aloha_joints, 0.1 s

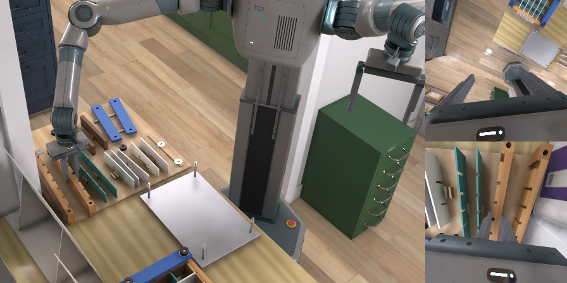R joints 79 59 -120 75 95 -50 -35, 568 -557 903, 0 0 -100, 77 -64 0, 23. L joints 138 48 -120 92 -60 97 -143, 576 358 1454, 0 0 -100, 0 -100 0, 128. Torso joints 925. Base. Camera 1837 224 2320, -74 -17 -65, -28 96 7
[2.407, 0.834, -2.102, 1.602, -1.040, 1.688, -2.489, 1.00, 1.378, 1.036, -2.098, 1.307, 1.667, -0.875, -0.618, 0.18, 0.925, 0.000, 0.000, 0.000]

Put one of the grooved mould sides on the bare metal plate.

[2.407, 0.835, -2.102, 1.603, -1.040, 1.688, -2.489, 1.00, 1.380, 1.041, -2.100, 1.316, 1.662, -0.875, -0.613, 0.00, 0.925, 0.000, 0.000, 0.000]
